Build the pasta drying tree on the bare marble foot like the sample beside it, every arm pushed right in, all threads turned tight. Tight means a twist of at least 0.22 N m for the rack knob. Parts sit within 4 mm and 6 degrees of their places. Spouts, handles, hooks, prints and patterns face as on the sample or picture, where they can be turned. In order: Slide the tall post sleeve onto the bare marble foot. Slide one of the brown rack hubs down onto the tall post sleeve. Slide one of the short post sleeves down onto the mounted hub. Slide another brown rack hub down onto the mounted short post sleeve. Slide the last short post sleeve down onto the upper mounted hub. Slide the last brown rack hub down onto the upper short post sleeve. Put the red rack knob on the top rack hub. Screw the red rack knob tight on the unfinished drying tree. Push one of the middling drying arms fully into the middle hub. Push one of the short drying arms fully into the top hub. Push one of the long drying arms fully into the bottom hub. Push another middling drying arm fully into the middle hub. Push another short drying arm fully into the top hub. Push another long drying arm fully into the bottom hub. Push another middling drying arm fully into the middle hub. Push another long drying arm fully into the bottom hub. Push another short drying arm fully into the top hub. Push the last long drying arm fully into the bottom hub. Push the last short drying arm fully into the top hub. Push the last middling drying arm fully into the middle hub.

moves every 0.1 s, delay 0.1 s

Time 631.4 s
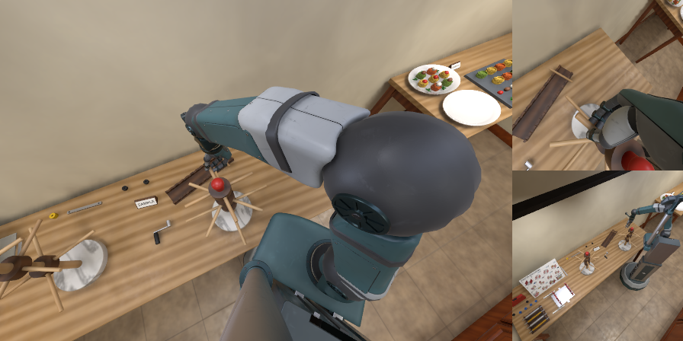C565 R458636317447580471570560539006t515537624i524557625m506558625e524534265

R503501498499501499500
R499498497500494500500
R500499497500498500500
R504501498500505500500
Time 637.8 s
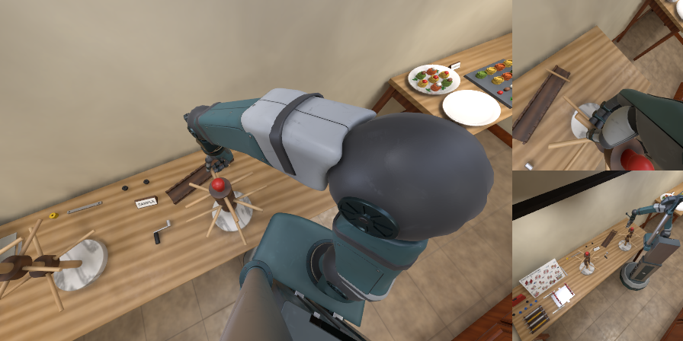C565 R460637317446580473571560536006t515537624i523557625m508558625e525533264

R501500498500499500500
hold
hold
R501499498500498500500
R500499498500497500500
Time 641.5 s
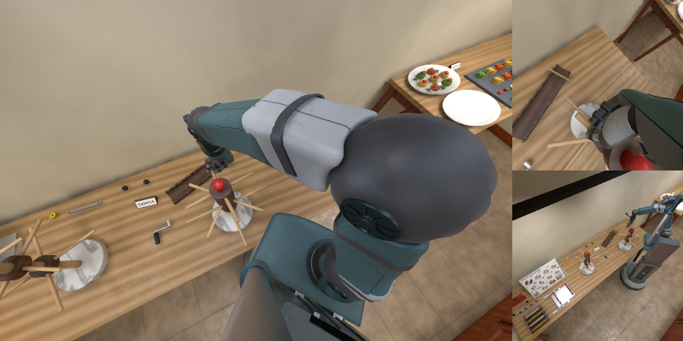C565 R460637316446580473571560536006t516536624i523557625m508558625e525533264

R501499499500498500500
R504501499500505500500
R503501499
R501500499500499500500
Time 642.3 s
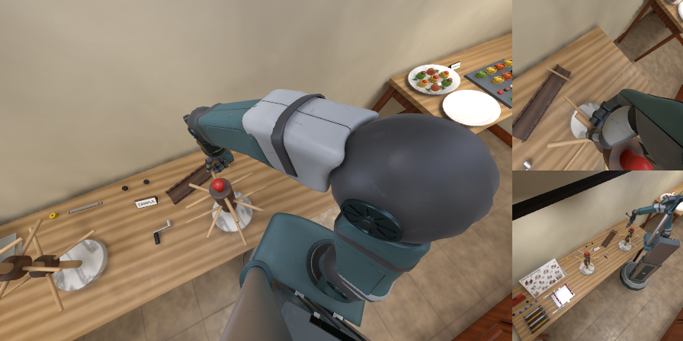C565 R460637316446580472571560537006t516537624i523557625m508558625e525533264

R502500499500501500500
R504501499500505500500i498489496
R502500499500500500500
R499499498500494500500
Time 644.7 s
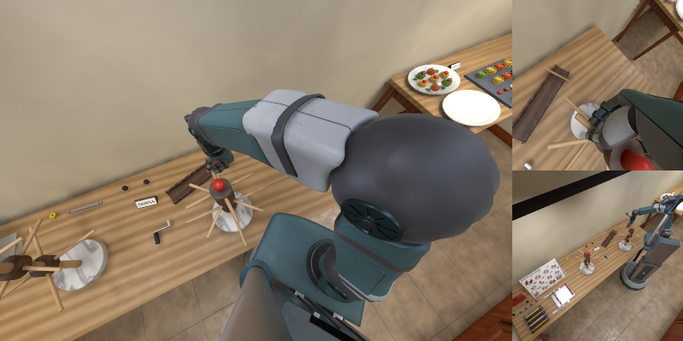C565 R460637316446580474572560535009t515535624i524558625m507558626e525533264

hold
Ri500501500
Rm500501500
R500499501t500499500m499501500
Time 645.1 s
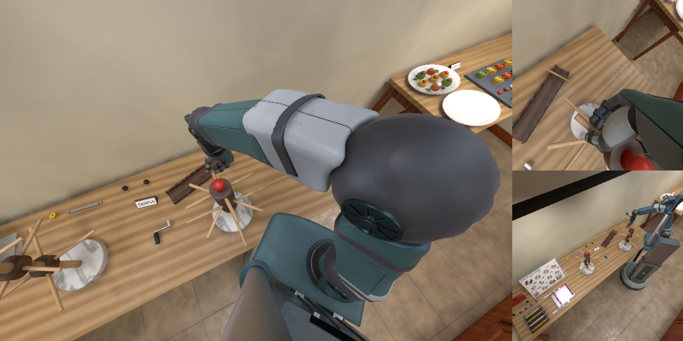C565 R460637316446580474572560535015t515532624i524562625m508562626e525533264

R500497506
R499495511m499500500
R498495513
R497496516
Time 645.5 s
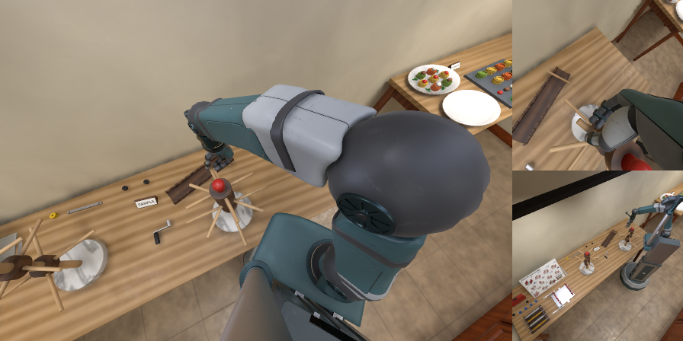C565 R460635319446580474571560535016t515531624i524562625m507563626e525533265

R498499527
R497505538
R496520542499498500500
R494534539500496500500
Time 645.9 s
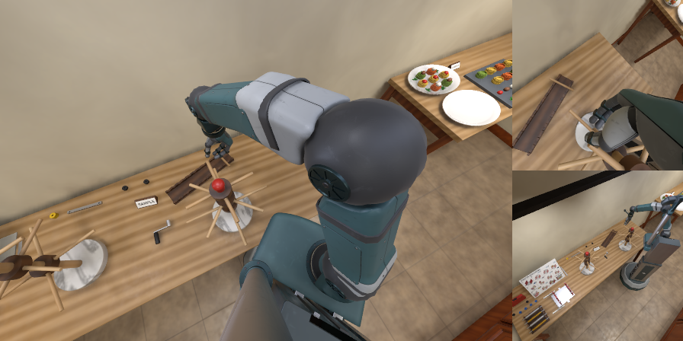C565 R458637333446580473571560536016t515531624i524562625m507563626e521537272

R493542533500496500500
R493545528500496500500
R493548526501495501500
R493549526501495501500
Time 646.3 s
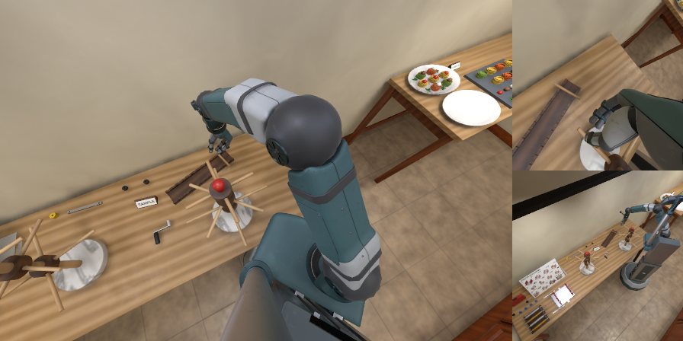C565 R456655347449580469569560540016t515531624i524562625m507563626e513549287

R494548527501496501500
R494546529501495501500
R494545531501495501500
R494544533500495500500
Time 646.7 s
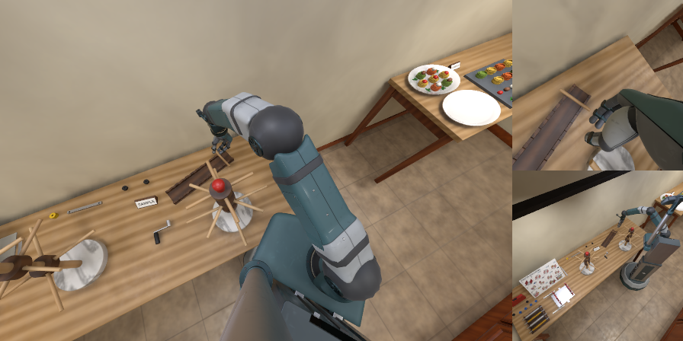C565 R453676359451580465565560546016t515531624i524562625m507563626e506566300

R493544533500494500500
R493545531501494501500
R494542525501496501500
R495536518501497501500
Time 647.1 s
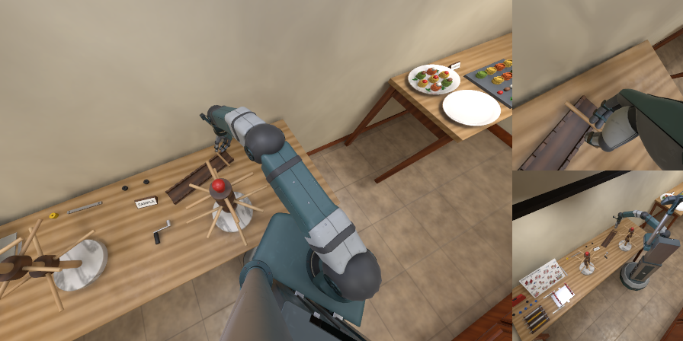C565 R451697374455580460561560551016t515531624i524562625m507563626e503596312

R497525510501498501500
R498515504
R499506501
hold
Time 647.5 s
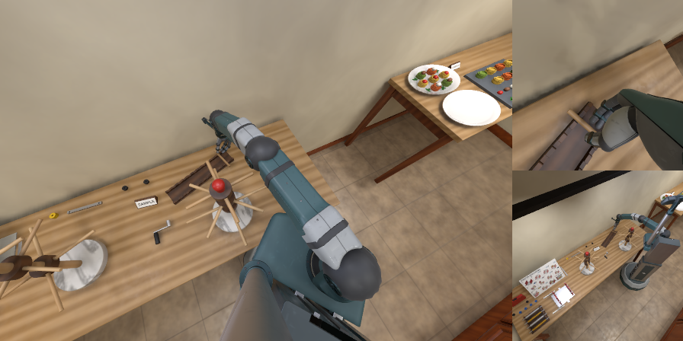C565 R450705377455580460560560553016t515531624i524562625m507563626e502607313

hold
R500504500
R500508500
R501512500
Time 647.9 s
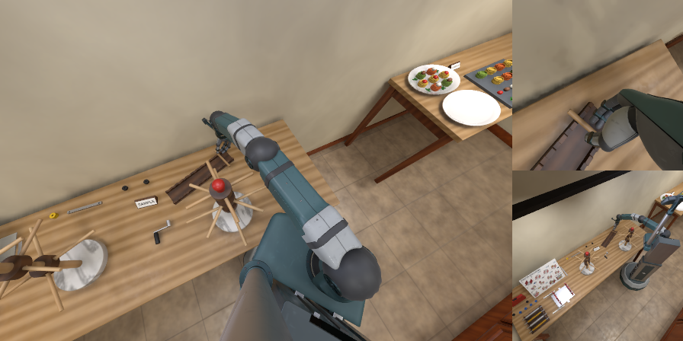C565 R450706377455580460560560553016t515531624i524562625m507563626e502607313

R500513500
R500513499
R499513498
R498513497
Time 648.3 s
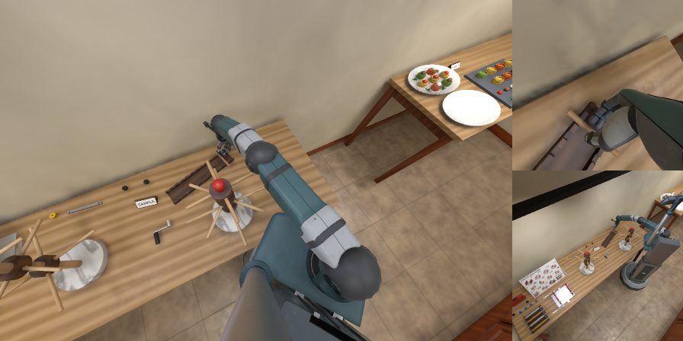C565 R450712377455580460560560553016t515531624i524562625m507563626e502613313

R497512497
R497508498
R498504499
hold
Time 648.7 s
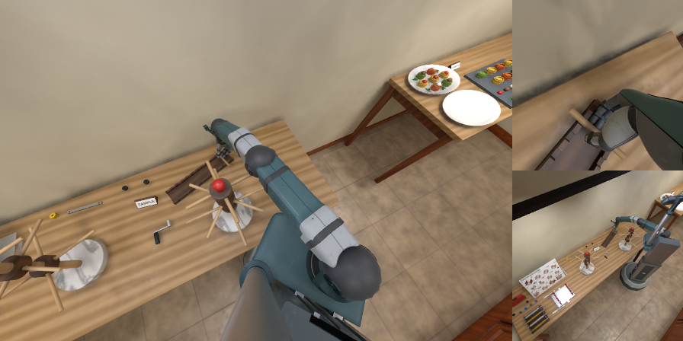C565 R448716376455580460560560553016t515531624i524562625m507563626e502617312

hold
Rt500505500i500496500m500494500
hold
Rt500505500i500496500m500494500
Rt499500500i500495500m499499499
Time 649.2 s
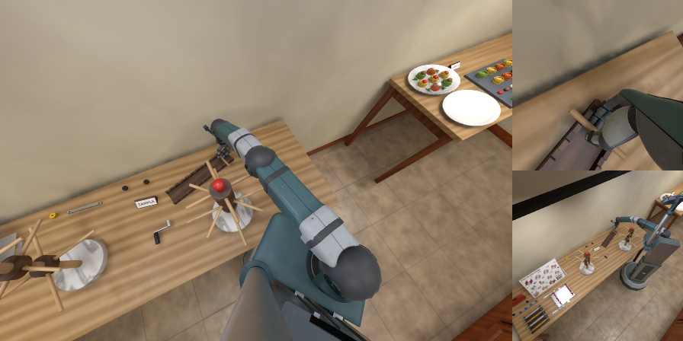C565 R448716376455580460560560553011t515534625i524559625m507559626e501618312

Rt500505498i500499499m499497498
Rt501512496i499496498m499494497
Rt502519493i498495497m499491496
Rt502519493i498493497m500491496
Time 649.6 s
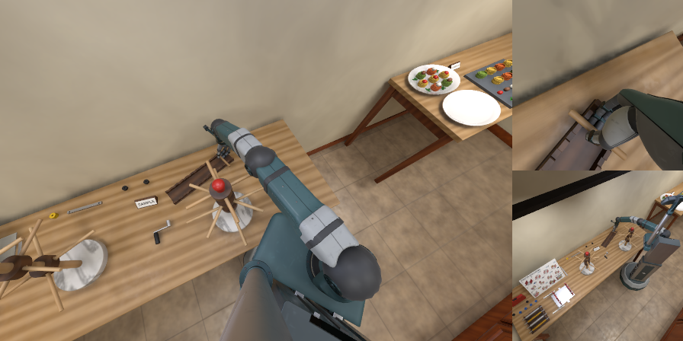C565 R448716376455580460560560553009t515535624i524558625m506558625e501618312

Ri499492497
Rt502517494
Rm499491496
hold
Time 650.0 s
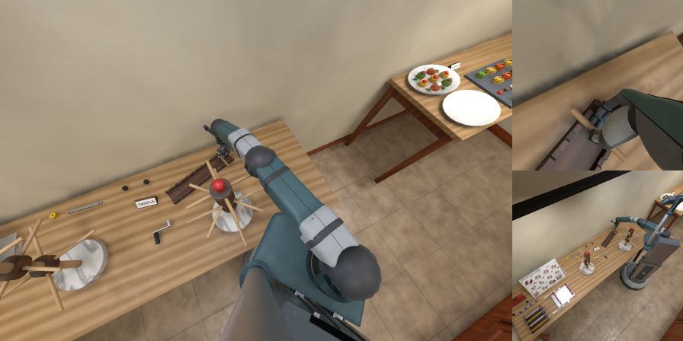C565 R448716376455580460560560553007t515536624i524558625m507557625e501618312

hold
R501494498
R503486496500502500500
R509477488500508500500
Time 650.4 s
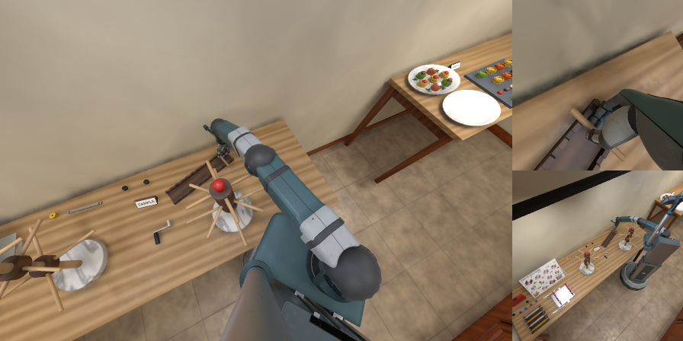C565 R449715375455580460560560553007t516536624i524558625m507557625e501616312

R516470478500514500500
R522466471500520500500
R527466467500523500500
R527464467499523500500
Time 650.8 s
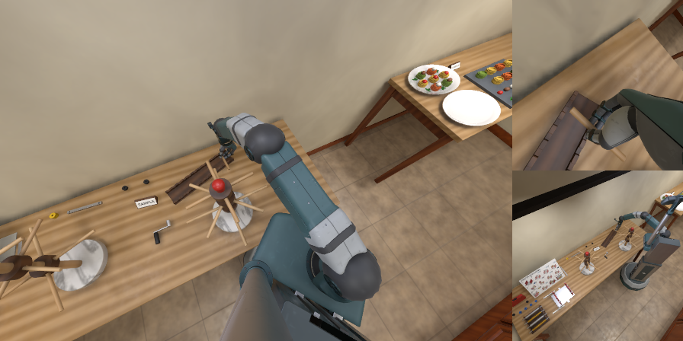C565 R456702366446580473571560537007t516536624i524558625m507557625e503590310

R526462469499522499500
R524461469499521499500
R523461469499521500500
R524462467499522500500
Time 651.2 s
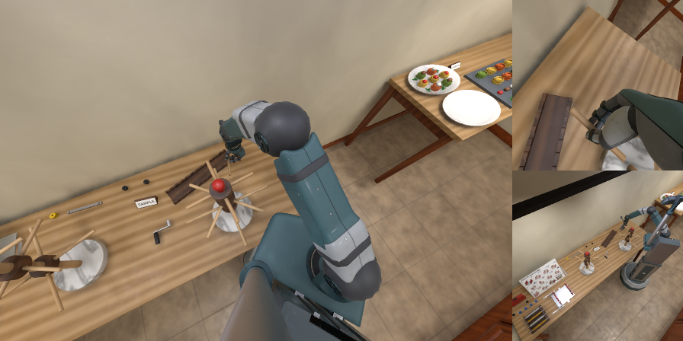C565 R466685352440580493579561511007t516536624i524558625m507557625e509564300

R525463467499522499500
R526464468499522499500
R525464471499522499500
R522467474499519499500
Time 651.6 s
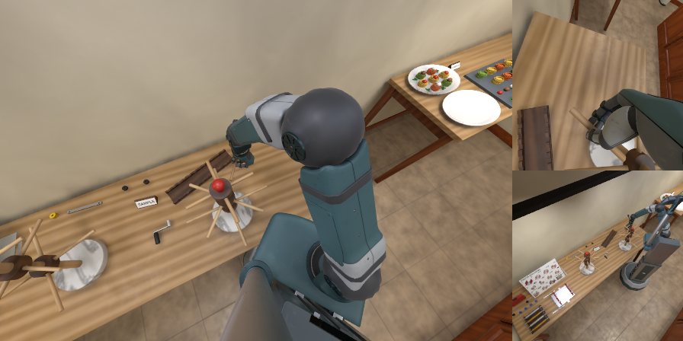C565 R477669339441579513578561484007t516536624i524558625m507557625e518546286

R516472478499515500500
R508482484499509500500
R502491490499504499500
R500497495
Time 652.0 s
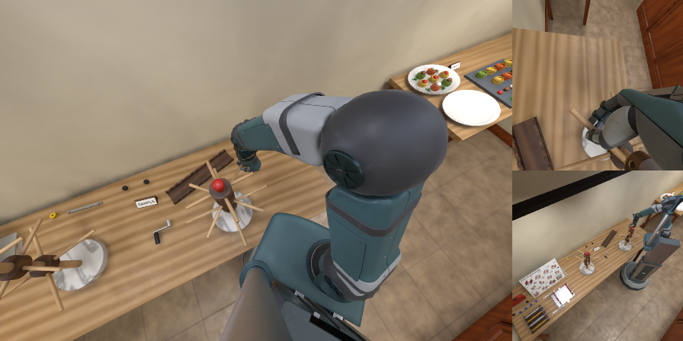C565 R483658331444580524573561469007t516536624i524558625m507557625e526536274

hold
R500500500500500500500
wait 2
R499500500500499500500
R498500498
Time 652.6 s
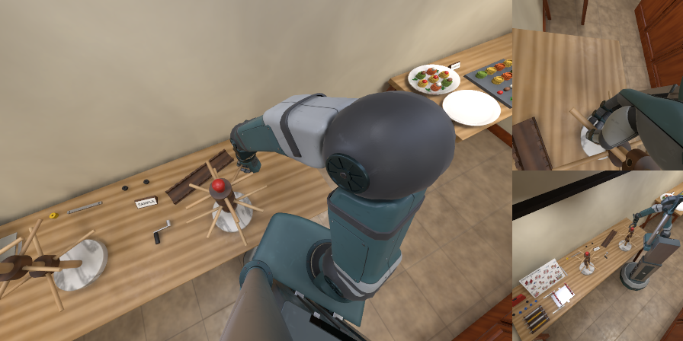C565 R483658330445580524573560468007t516536624i524558625m507557625e526536273

R497501497500498500500
R497501496500497500500
R497501495500497500500
R497500495500497500500
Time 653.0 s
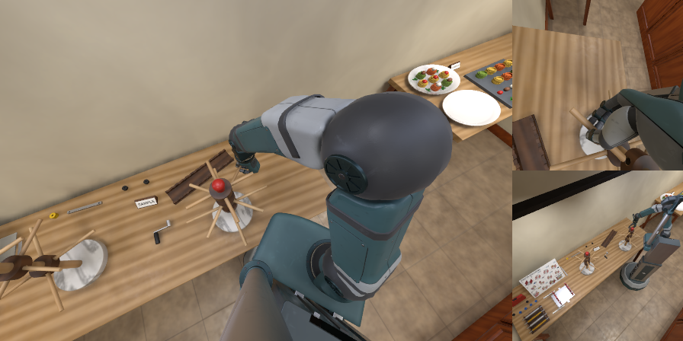C565 R482658328444580522574560471007t516536624i524558625m507557625e526536273

R497500497
R498500498500499500500
hold
hold
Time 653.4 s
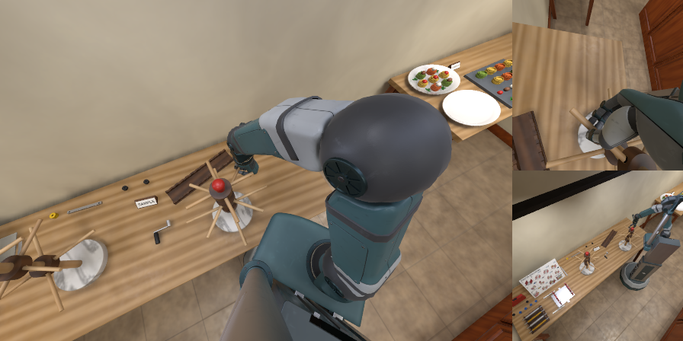C565 R481659327443580520575560473007t516536624i524558625m507557625e525536272

hold
R500501499
R500502499
R500502498
hold
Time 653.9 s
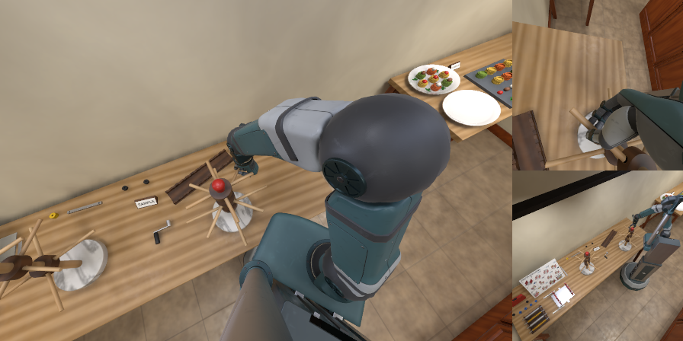C565 R481659327443580520575560473007t516536624i524558625m507557625e525536272

R500501499
R500501499
R500501498
R499500498
